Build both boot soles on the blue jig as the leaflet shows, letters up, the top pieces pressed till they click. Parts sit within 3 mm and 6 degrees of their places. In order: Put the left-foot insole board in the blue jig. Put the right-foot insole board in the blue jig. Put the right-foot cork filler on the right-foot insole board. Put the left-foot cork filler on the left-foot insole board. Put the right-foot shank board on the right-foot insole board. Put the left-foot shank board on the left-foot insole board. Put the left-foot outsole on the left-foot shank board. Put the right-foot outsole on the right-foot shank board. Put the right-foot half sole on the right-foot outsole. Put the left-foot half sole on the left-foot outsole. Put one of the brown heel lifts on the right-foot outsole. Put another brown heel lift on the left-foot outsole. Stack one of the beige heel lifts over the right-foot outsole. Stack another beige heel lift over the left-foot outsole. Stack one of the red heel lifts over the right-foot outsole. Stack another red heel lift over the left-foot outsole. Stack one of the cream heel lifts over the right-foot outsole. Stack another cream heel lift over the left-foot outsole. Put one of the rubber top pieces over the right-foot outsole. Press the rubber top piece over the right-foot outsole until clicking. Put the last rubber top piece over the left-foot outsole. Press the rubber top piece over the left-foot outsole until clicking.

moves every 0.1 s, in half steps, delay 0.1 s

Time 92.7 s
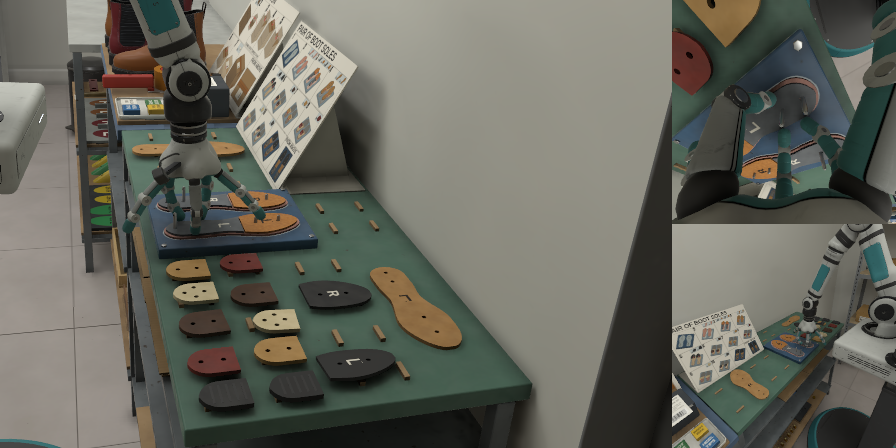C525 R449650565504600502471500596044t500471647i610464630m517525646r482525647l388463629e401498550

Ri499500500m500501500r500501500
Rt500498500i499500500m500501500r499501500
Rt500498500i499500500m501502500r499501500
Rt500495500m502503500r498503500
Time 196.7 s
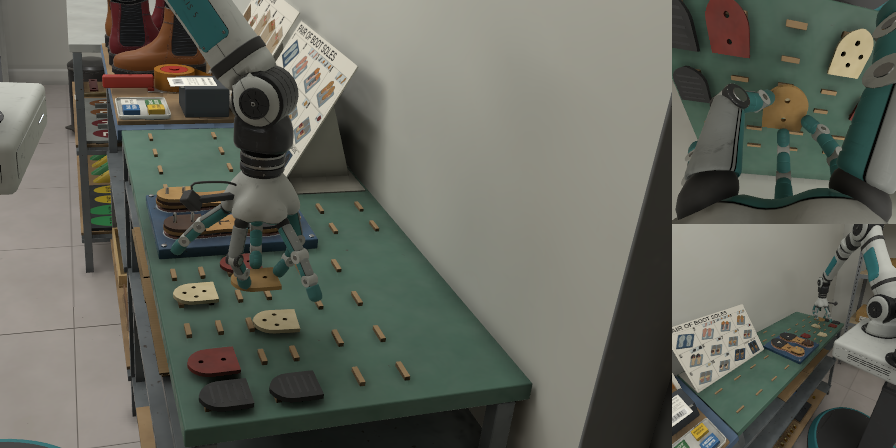C525 R480637502500600500547500588047t500469648i612464629m519525648r481525648l388463629e410504524

R443498598
R443498598
R442498597
R443498595
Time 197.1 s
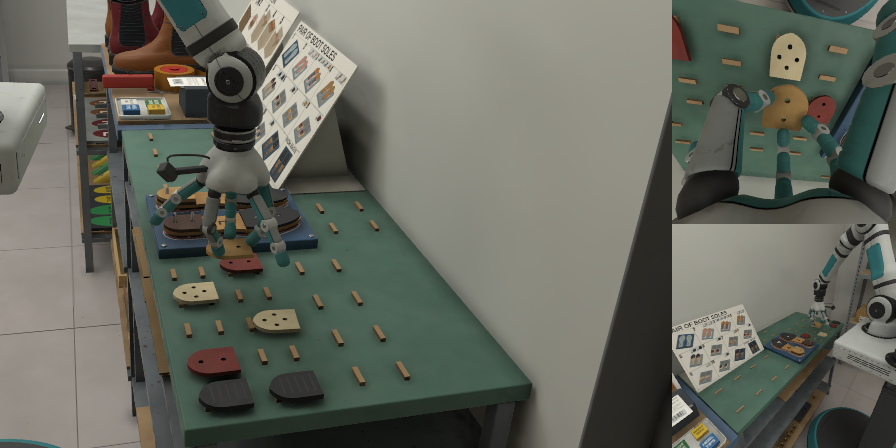C525 R469636523500600499547501588047t500469648i612464629m519525648r481525648l388463629e402498533

R443498595
R443498595
R446498593
R449500587
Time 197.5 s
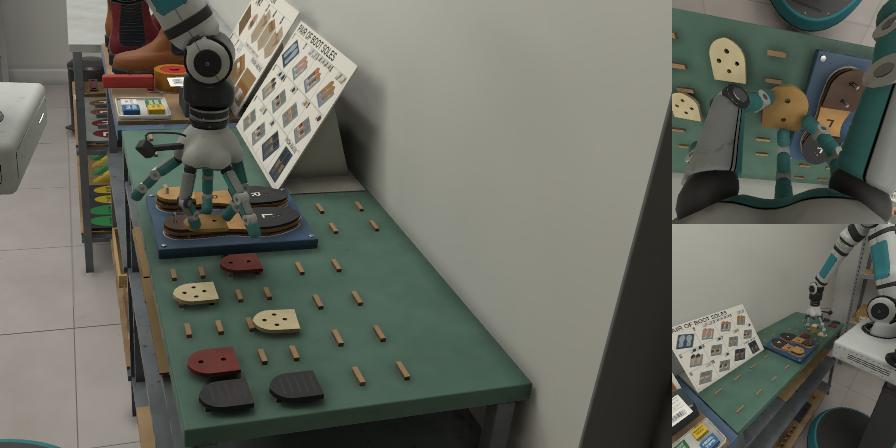C525 R457636544500600499547501588047t500469648i612464629m519525648r481525648l388463629e394494541

R457502573
R467504557
R478508537
R487512519
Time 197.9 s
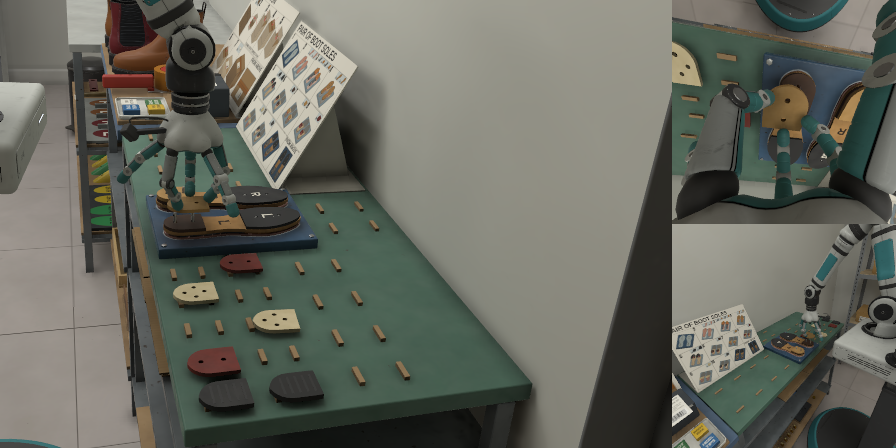C525 R448637560500600499547501588047t500469648i612464629m519525648r481525648l388463629e389493546

R494510506
hold
R499498499501500499500
hold
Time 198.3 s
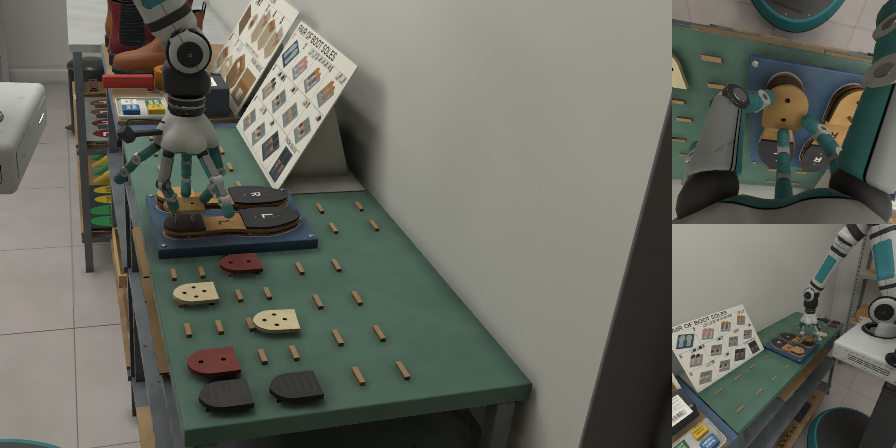C525 R446639563499600500547501588047t500469648i612464629m519525648r481525648l388463629e390493547

hold
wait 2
R500498497
R501500496
hold
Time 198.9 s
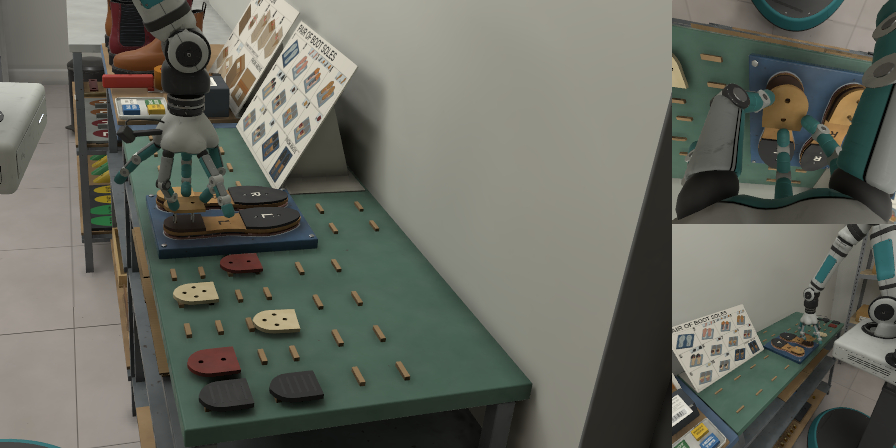C525 R446639563500600500547500588047t500469648i612464629m519525648r481525648l388463629e390493547

hold
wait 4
R499500496
R499504496501498501500
R499508496
